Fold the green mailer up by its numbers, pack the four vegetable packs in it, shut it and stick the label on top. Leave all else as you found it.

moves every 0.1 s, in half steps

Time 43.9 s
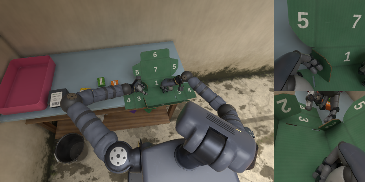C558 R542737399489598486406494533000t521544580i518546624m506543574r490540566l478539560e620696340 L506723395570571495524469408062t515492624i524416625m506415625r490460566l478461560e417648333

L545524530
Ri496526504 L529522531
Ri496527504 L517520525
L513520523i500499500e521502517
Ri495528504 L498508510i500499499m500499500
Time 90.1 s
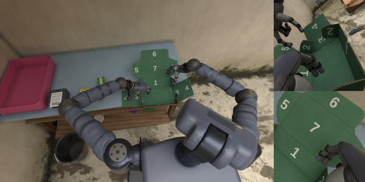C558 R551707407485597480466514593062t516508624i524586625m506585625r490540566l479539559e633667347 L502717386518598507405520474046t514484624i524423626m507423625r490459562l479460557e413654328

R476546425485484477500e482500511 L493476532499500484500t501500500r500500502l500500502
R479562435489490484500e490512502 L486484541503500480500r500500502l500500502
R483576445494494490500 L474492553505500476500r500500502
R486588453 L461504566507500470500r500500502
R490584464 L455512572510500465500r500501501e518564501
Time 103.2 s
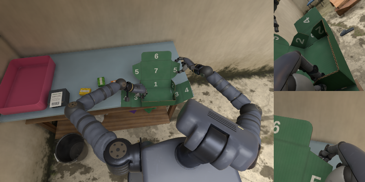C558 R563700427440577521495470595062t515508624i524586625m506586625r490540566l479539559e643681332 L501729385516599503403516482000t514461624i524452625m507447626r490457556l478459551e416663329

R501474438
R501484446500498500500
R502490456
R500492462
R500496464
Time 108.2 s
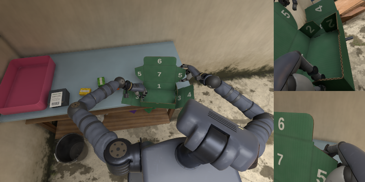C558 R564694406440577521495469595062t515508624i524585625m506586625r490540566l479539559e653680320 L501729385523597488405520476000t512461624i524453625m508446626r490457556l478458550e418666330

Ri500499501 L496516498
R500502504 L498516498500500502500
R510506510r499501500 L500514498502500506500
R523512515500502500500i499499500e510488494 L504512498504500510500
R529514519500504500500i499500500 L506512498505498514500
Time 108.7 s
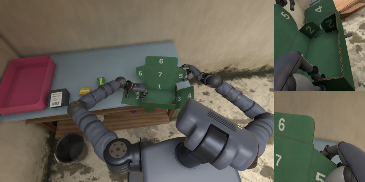C558 R567695408440577522495469595062t515508624i524584626m506586625r490541566l479539559e654679319 L502729385518598490404516476000t512461624i524453625m508446626r490457556l478458550e419664331

R529514521 L506510498507498514500
R525518527500502500500i500501500 L506510498507500514500t508482494i498504499m497513493
R520520537r501500500 L504508498507500512500
R514526547498502500500 L504508498
R511530556496500500500 L502508500502498502500
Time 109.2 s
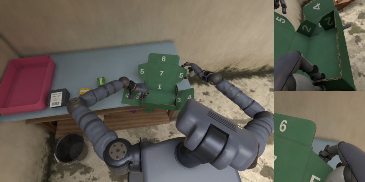C558 R572700416440577522497470595062t515508624i523585626m506586625r490541566l479539559e653679321 L502729385509599495403508477000t512461624i524453625m506445626r490457556l478458550e419660333

R509532558492500500500
R509534556488500499500
R509532554484502495500
R508526552486502493500
R508510544491504484500
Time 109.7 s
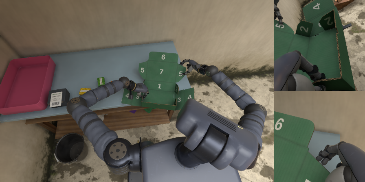C558 R575709431443581513496482598062t515508624i523585626m506586625r490541566l479539559e645679331 L503729385509599495403508476000t512461624i524453625m506445626r490457556l478458550e419660333

R508492534497506476500
R503480520503508470500
R496478508505510468500 Lt508482493i499503499m499514492
R490476502505512468500
R490476502505510472500e485480523
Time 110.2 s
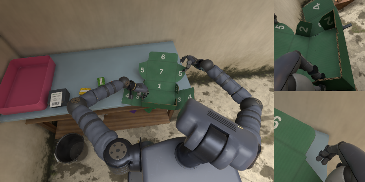C558 R575704435469593519500480598062t515508624i523585626m506586625r490541566l479539559e640675338 L503729385509599495403508476000t513460624i524452625m509445626r490457556l478458550e419660333

R494484502503506482500 Li498505498m496515491
hold
hold
R502502502
R498500500 Li499504499
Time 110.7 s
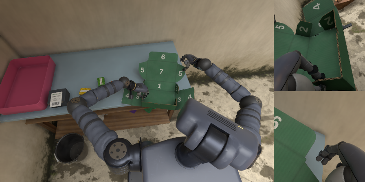C558 R575702435474595520500479598062t515508624i523585626m506586625r490541566l479539559e639673340 L503729385509599495403508476000t513461624i524452625m509446626r490457556l478458550e419660333

R486490497 L500506498
R474482493 L500506500498498502500
R468486499500498500500 L500506500498496502500
R468496509500496500500 L500506500500494500500
R471502519500494500500 L500506498500492500500
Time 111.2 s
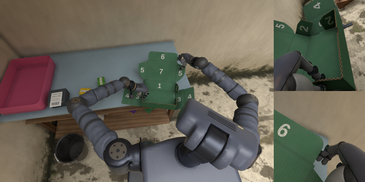C558 R569700435474595520499479598062t515508624i523585626m506586625r490541566l479539559e636673343 L503729385508600495404507474000t513461624i524452625m509446626r490457556l478458550e420660333

R473502527500492500500 L500506498500492500500
R473500529500492500500 L500506500500494500500
R475500527500492500500 L500504500500494500500t508482493i499503499
R475500527500492500500 L500506498500492500500
R473500527500492500500 L500506498500492500500
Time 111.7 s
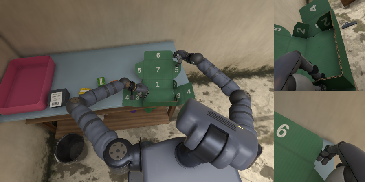C558 R561700443472595517491480597062t515508624i523585626m506586625r490541566l479539559e628672349 L503729385509599495405507468000t513461624i525451625m509446626r490457556l478458550e419659333

R471500525500492500500 L500504498502494500500
R473500523500492500500 L498504500502494500500
R473500523502492500500 L498504500500492500500
R471500523502492500500 L500506500500492500500
R471500523500492500500 L500510498500496498500
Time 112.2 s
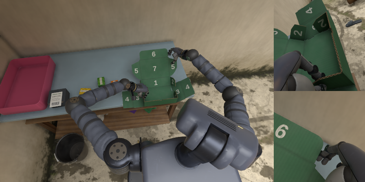C558 R553700449471595515483479596062t515508624i523585626m506586625r490541566l479539559e619670353 L503729386509600496407507463000t514460624i525450626m509446626r490457556l478458550e418658333

R475500519500492502500 L498512498
R496504510499494514500 L498516498498500496500
R518508501497496526500 L500520498
R534512496495498532500e535520478
R532510495495496532500
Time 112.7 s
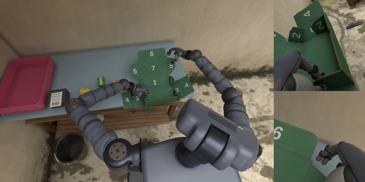C558 R555701450453588512483478596062t515508624i523585626m506586625r490541566l479539559e619673353 L503730386511599496407509463000t514460623i525450626m509447625r490457556l478458550e418659332

R532510497495496532500
R528510497497498530500
R518508499499498518500
hold
hold
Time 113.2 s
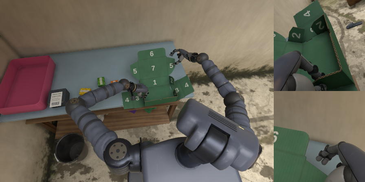C558 R559701449439579509484477596062t515508624i523585626m506586625r490541566l479539559e623678349 L503730386511599496407509463000t514461623i525450626m509447625r490457556l478458550e418659332

R498502502498500500500
hold
Ll501501503
Lt504488496m497508496
hold
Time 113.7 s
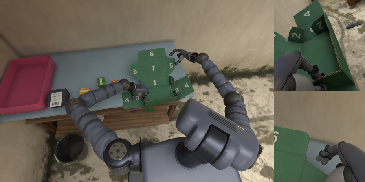C558 R559701449439579509485477596062t515508624i523585626m506586625r490541566l479539559e623678349 L503730386511599496407509463000t514461624i525450626m508446625r490457556l478459553e418659332

Ll501500503
hold
Ll501500503
Lm499507497l501501502
hold
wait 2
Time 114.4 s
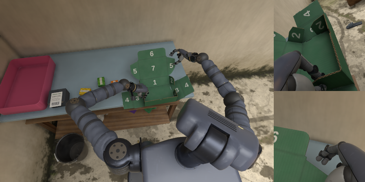C558 R559701449439579509485477596062t515508624i523585626m506586625r490541566l479539559e623678349 L503730386511599496407509463000t514461624i525451625m508446625r490457556l479460556e418659332

R494520504500498500500 L498516498502498500500
R490536504502494500500 L498516498504498502500
R490532500 L500516496506500504500
R496516496500496500500 L500516496506500504500
R500506492 L500516496506500504500
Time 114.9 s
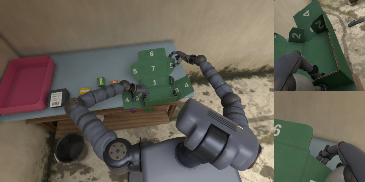C558 R557707449439579507481476595062t515508624i523585626m506586625r490541566l479539559e621680349 L503730386509600501407509464000t514461624i525451625m508446625r490457556l479460556e418658332

R503498486500500500500 L500514496506500504500
R507484470506500502500
R510470449512500503500 L498514498
R513464437510500504500
R511464435506500502500
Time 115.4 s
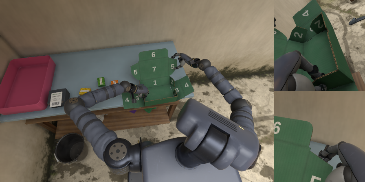C558 R559701439437577513482470594062t515508624i524586626m506586625r490541566l479539559e632682341 L503730385508600503407509464000t514461624i525451625m508446625r490457556l479460556e417658332

R511470437
R511476437
R509484442i500499499
R510488447
R508492456
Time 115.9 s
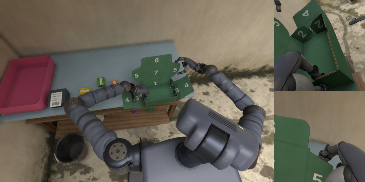C558 R562694421437577514482469593062t515508624i524585625m506586625r490541566l479539559e645681331 L503730385508600503407509464000t514461624i525451625m508446625r490457556l479460556e417658332

R506494462
R503496478
R502500492
hold
Ri501500501
Ll500501501
Ll500500503
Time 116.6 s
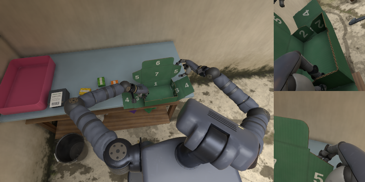C558 R563694416437577513482469593063t515508624i524586625m506586625r490541566l479539559e648680327 L503730385508600503407509464000t514461624i525451625m508446625r490457556l479460557e417658332

Ri500499500
Ll500500503
Ll501500503
hold
Ll501500502
Ri499499500
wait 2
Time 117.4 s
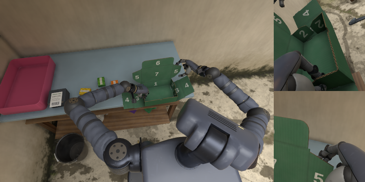C558 R563694416437577513482469593062t515508624i524586625m506586625r490541566l479539559e648680327 L503730385508600503407509464000t514461624i525451625m508446625r490457556l479461562e417658332

L496516500492500492500
L496516500485500487500
L494518500485500487500
L496518502485502487500
L496518502486502491500
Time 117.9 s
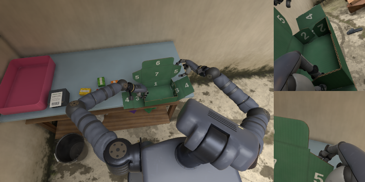C558 R563694416437577513482469593062t515508624i523585625m506586625r490541566l479539559e648680327 L503731386519598492408515464000t514461624i525450626m508446625r490457556l479461562e418663330

L496518500486502493500
L496520500486502495500l500501502
L496522500486502495500
Ri501500500 L498522500488500497500l499500503
hold
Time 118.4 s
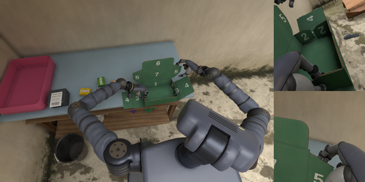C558 R563694416437577513482469593062t515508624i524585625m506586625r490541566l479539559e648680327 L503731386522596486408516464000t514461623i525450626m508446625r490457556l479461562e419666331

L498522500l499500504
hold
Ri499500500
hold
L498516498500500500500
L500516496512498505500
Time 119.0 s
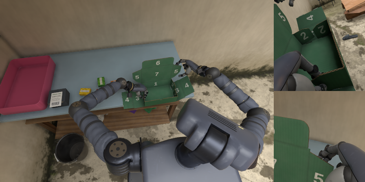C558 R563694416437577513482469593062t515508624i523586625m506586625r490541566l479539559e648680327 L503731386523596484408516464000t515461624i525450626m508446625r490457556l479462565e419666331

L500516492522496509500
L500516492527496511500e486476493
L500514492527496511500e488474495
L500514492525496511500
Ri501500500 L496512492518498507500
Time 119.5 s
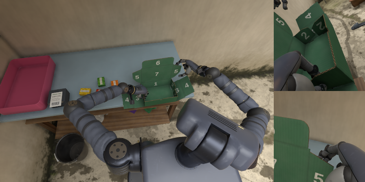C558 R563694416437577513482469593062t515508624i523586625m506586625r490541566l479539559e648680327 L503732386514599507408516465000t515461623i525450626m509446625r490457556l479462565e416660329

L492512494510500504500
L488512495504500500500
L484512495
L484512495500498498500
hold
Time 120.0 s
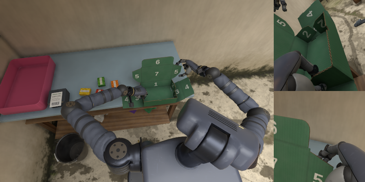C558 R563694417437577513482469593062t515508624i524586625m506586625r490541566l479539559e648680327 L501732385514598513408517466000t515460623i525449626m509445626r490457556l479462565e414659327

L492512496
hold
hold
R495510528500506500500e483516519
R491518555500512500500
R489526567498510500500
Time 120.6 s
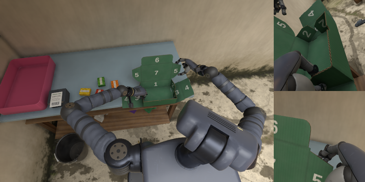C558 R563695420438577515484469594062t515508624i524586625m506586625r490541566l479539559e645683330 L501732385514598513408518466000t514460623i525449626m509445626r490457556l479462565e413661326

R491526566
R493526562
R493516556502502498500
R496474540502508498500
R499432518500512496500
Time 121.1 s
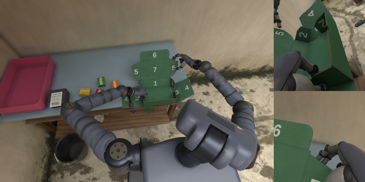C558 R560698437439577518489470595062t515508624i524586625m506586625r490541566l479539559e635683339 L501732385514598513408518466000t515460623i525449626m509445626r490457556l479462565e413660326

R496436492496506490500
R489468470489498482500
R480504453485492477500
R475526441483486473500
R473538435479484469500
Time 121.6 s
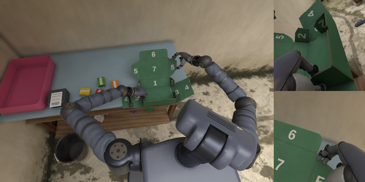C558 R558693428452588508482481597062t515508624i524586625m506586625r490541566l479539559e636677342 L501732385514598513408518466000t514460623i525449626m509445626r490457556l479462565e413660326

R473538435479482469500e495482512
R473538435479482471500e491482514
R473540435479484471500
R471540433479484471500
R473540435481484471500
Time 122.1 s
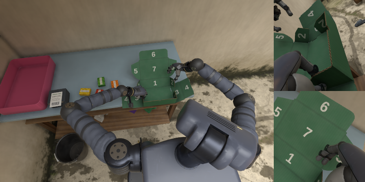C558 R552702411476596487467505594062t515508624i524586625m506586625r490541566l479539559e633674345 L501732385514598513408518466000t514460623i525449626m509445626r490457556l479462565e413660326

R473548437483484475500
R477558441485488479500
R482574447489492484500
R486584453494496492500
R488584461
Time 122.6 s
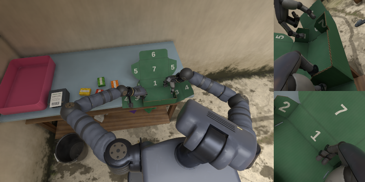C558 R547718394497596473460523589062t515508624i524586625m506586625r490541566l479539559e628679346 L501732385514598513408518466000t514460623i525449626m509445626r490457556l479462565e413660326

R491576470e503530484
R493558484
R498538496
R500528502
R498526500
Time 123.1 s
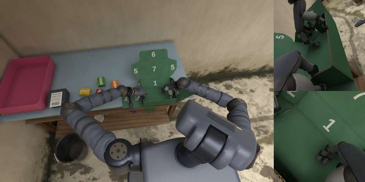C558 R546734389496596473460523588061t515508624i524586625m506584624r490541566l479539559e629685343 L501732385514598513408518466000t514460623i525449626m509445626r490457556l479462565e413661326

R500524498498500498500m500502501
Rm500504502
Ri500501500m500505502
Rm500506502
Ri499502500m500507502 L498510498t503492497i498504498m499506497l501501500
Rm500508503 L498508498t501497499i499501499m500502499
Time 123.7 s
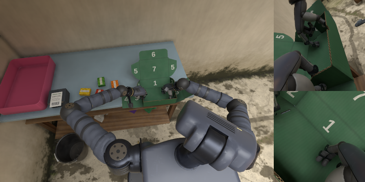C558 R545734390496597475460521589059t515508624i524584625m506581624r490541566l479539559e629685343 L500732385514598513408518465000t514460623i525449626m509445626r490457556l479462565e413661326

Ri499503500m500509503 L498506498t500501500i500499500m500499500l500499500
Rm500510503 L498502500t500502500i500497501m500497500l500499500
Ri500503501m501511504 L500500500t501502500i501493502m500496500
Rm501512504 L502496502t501503500i501494501m500495500
Ri500504501m501513504 L500490504t501512501i500487499m499489500r500502504l500500498
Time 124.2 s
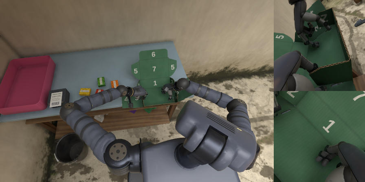C558 R545734390496597475460521589060t515508624i524584626m506582624r490541566l479539559e629685343 L500731384514598513408517465007t514464624i525444627m509440625r490457556l479462565e413660326

Ri500504500 L498472504t501520501i499482499m499483500r500501503l500499497
Rm501514503 L498454504500500498500t500519501i500480499m498483500r500502507l500499497
Rm501515503 L499444512500504494500t500511500i499486499r500500504l501500498
Rm501516503 L497446520498508490500r500501503l501500498
Ri500503499 L494454534495510482500m499499500r500500502
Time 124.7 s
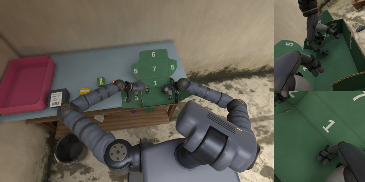C558 R545734390496597475460521589061t515508624i524586626m506582625r490541566l479539559e629685342 L500718387519597512408522469046t515484624i524423625m507422625r490459562l479461561e411658325

Rm501517502 L488466545497512474500r500500502
Rm501518502 L478488551503510468500r500500502
Ri500498500 L470508551506504466500r500500502
Rm500519502 L474522549509500470500
Ri500497500m500520502 L484524547507500480500r500501501e520542505
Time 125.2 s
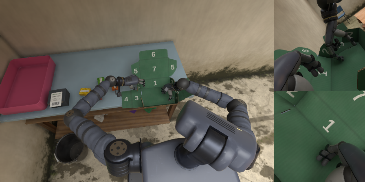C558 R545734390497597475460521589061t516508624i524587625m506582625r490541566l479539559e629685342 L495717399546588513416548475047t515484624i524422625m506422626r490459565l479461560e413671323

L500524542504500490500r500501501e527524521
Rm500521502 L512520537
L511516524
Rm500522502
hold
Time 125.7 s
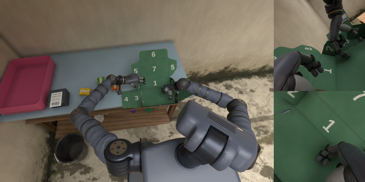C558 R545734389496597475460521589061t516508624i524586625m506583625r490541566l479539559e629685342 L497720405548586514417550476047t515484624i524422625m506422626r490460566l479461560e419675327

Rm501522502
Rm501522502
Rm501523502
L500504506
L498506508
hold
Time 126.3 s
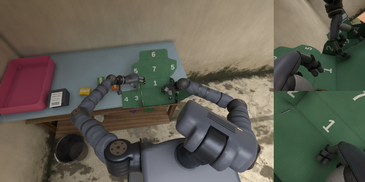C558 R545734389497597475460521589061t516508624i524586625m506583625r490541566l479539559e629685342 L497720405548587514417550476047t515484624i524422625m506422626r490460566l479461560e419675327

Rm501524501
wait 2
Rm501524501 L521498511
L543496516
Rm501524501 L557502513
L559512511
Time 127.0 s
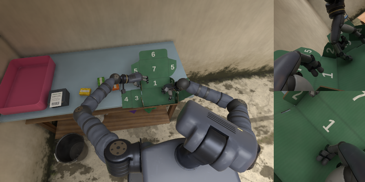C558 R546734389497597475460521589061t516508624i524586625m506584624r490541566l479539559e629685342 L504719407548587514417550476047t515484624i524422625m506422626r490460566l479461560e422676330

L555518515e531506527
Rm501525501 L547524524
L533522526
L521520523
L513518521
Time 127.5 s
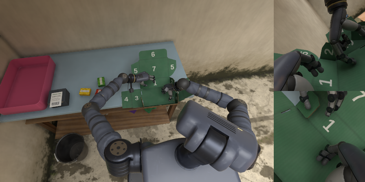C558 R546734389497597475460521589061t516508624i524586625m506584625r490541566l479539559e629685342 L515724411548587514417550476047t515484624i524422625m506422626r490460566l479461560e431679336

Rm500525501 L507514518t501499500
L486496495
L463476472
L443472471
L435478481e452480468
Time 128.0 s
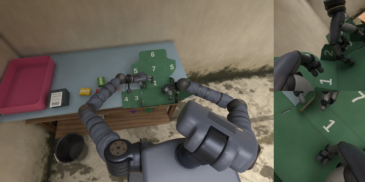C558 R545734389496597475460521589061t516508624i524586625m506584625r490541566l479539559e629685342 L511721408548587515417550476047t516484624i524422625m506422626r490460566l479461560e425677332

Rm501525500 L438488491498500500500t499500500e463482474
L446492493498500504500e469482477
L469494473499500514500e467470478
L492494450499500522500e463452480
Rm501526501 L507492438499500528500
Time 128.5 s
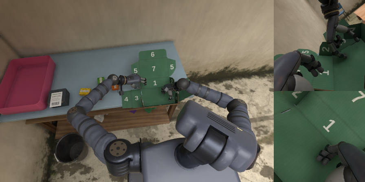C558 R545734389497597475460522589061t516508624i524586625m506584624r490541566l479539559e629685342 L498717400540591515413542475046t515484624i524422625m506422626r490460566l479461560e415669326

L511492433499500532500
Rm501525501 L511492433499500532500
L511492433499502532500
L511494433499502532500
L511494437499500530500e502444508
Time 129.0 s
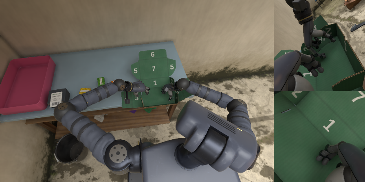C558 R546734389497597475460522589062t516508624i524586625m506584624r490541566l479539559e629685342 L500715383514598515405518476046t515484624i524422625m506422626r490460566l479461560e410652324

Rm501524501 L506498464499500518500
L502500492498500506500
hold
Rm500523502 L500502506
hold
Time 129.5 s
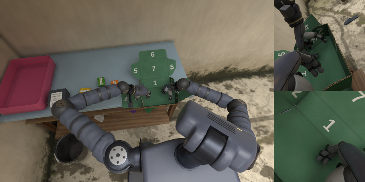C558 R545734389497597475460522589062t516508624i524586625m506584624r490541566l479539559e629685342 L501714375503599515403507476046t515484624i524422625m506422626r490460566l479461560e410648324

L500506506
L498518508500498500500
Rm501523502 L496530510500496498500
L495538512
Rm501523502 L495536512500496498500
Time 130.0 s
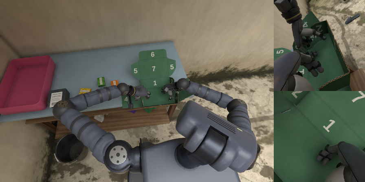C558 R545734389497597475460522589061t516508624i524586625m506584624r490541566l479539559e629685342 L500719376504599516404508474046t515484624i524422625m506422626r490460566l479461560e411650325

L496524508
Rm501523502
hold
hold
Rm501522502 Lt502485500i498506501m498508501
Lt502480499i499511499m498512497
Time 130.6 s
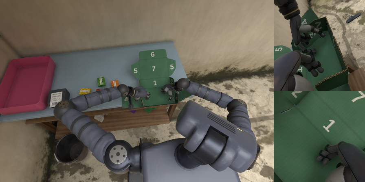C558 R545734389497597475460522589061t516508624i524586625m506584624r490541566l479539559e629685342 L500722377504599516404508473043t515481625i523423625m506423626r490460566l479461560e411652325

Lt502480499i499512499m498513497
Lt502480497i499512498m499513496
Lt502485497i499511498m500510497
Li499511498m501510497
Lt501492497i499510497m501510496
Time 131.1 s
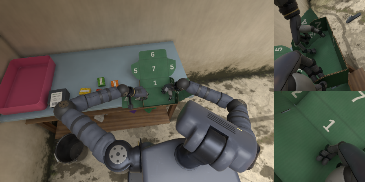C558 R545734389497597475460522589061t516508624i524586625m506584624r490541566l479539559e629685342 L500722377504599516404508473001t518457623i522442623m504440622r490460566l479461560e411652325

Lt501488495i499511496m501510495
Lt501482492i499512495m500510495
Rm500522502 Lt501477489i499512494
Lt502473486i499512494
Lt502472485
L500504508498500498500
